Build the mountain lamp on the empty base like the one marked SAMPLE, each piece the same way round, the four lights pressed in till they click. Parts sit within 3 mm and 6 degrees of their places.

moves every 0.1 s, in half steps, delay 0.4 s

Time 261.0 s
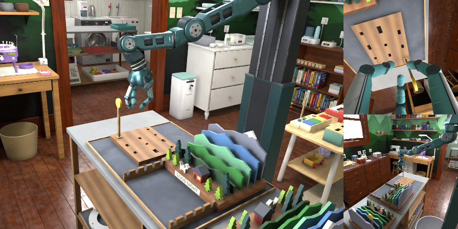C523 R469608530485598509405483525033t500475652i522512652m479512652e520535555

R467486523496558506500
R467488523496558506500
R469492521496558506500
R471496519496554506500
R475502515496548506500
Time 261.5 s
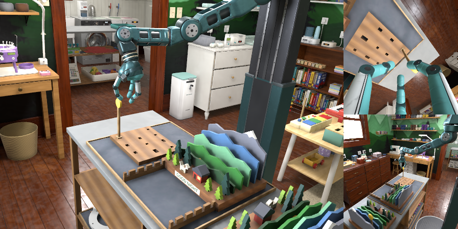C523 R460603536486598513433481571033t500475652i522512652m479512652e518535562

R480506513498540508500
R486514512498530506500
R492522510498522504500
R496520506500514502500
hold
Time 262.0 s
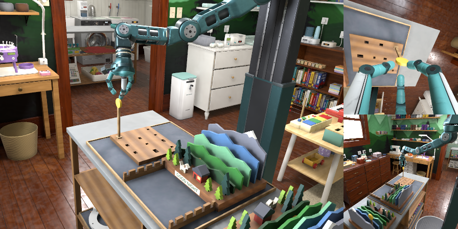C523 R453602541488598516473481594033t500475652i522512652m479512652e518537565

R500500498500500502500
R500500498
hold
hold
R500508500
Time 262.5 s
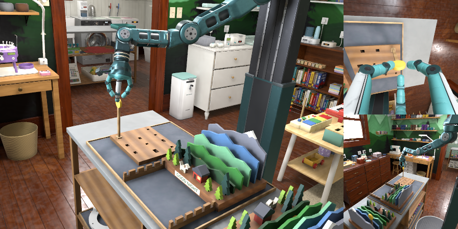C523 R450605543488598517491482598033t500475652i522512652m479512652e520539566

R500518500500500498500
R500524498
R498524498
R500522500
R500514500
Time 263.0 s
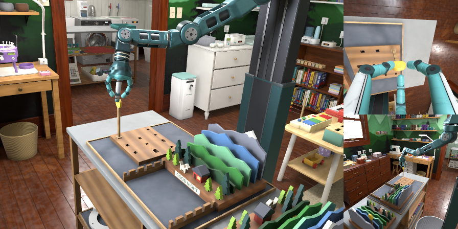C523 R450607543488598517491482598033t500475652i522512652m479512652e519539566

R500510500
hold
hold
R500500500
hold
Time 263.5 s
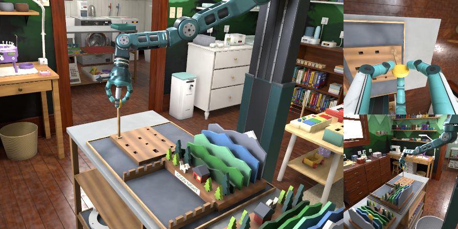C523 R450612543489598517491482598033t500475652i522512652m479512652e517535566

hold
Rt500503500i498499500m502499500
Rt500508500i493496500m507496500
Rt500511500i490494500m510494500
Rt500503499i497498499m504498499
Rt500514493i484491491m517490490
Rt500503500i497498500m501500500
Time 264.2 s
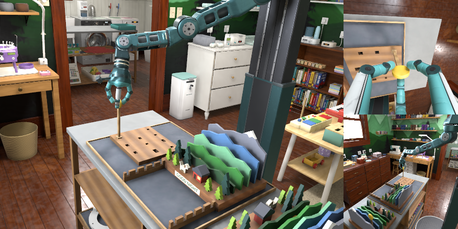C523 R450613543488598517491482598028t500478653i520511652m481511653e517534566

Rt500507497i491495496m511494495
Rt500515492i480489487m526485482
Rt500525482i469483472m537478466
Rt500521486i474486478m536479468
Rt500517488m533481473
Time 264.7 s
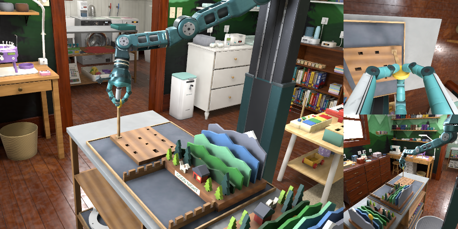C523 R450613543488598517491482598010t500488651i510506651m486508652e517534566

Rt500516489i477487480m533481474
Ri477487481
R500498500
R500490500m532481474
R500482500
R502470498
R506462496502498498500
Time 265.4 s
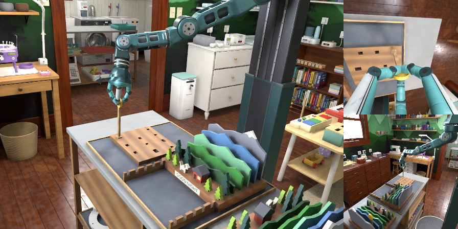C523 R450613543489598517491482598003t500494648i506504648m486508652e517535566

R518464493
R532472491502498496500
R552480488
R569484484
R585490485500502498500
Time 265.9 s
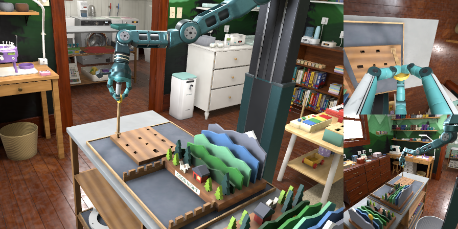C523 R451605542489598518490481598003t500494648i506504648m486508652e520540566

R597492485
R607494484502502498500
R617494482502504498500
R621494482500504500500
R621496484500504500500
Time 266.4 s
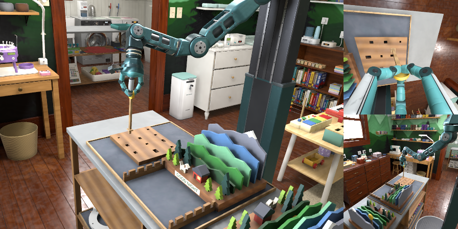C523 R468601539490598518490481598003t500494648i506504648m486508652e535558565

R621496486500504500500
R621496486
R618496488
R612498490
R600502491
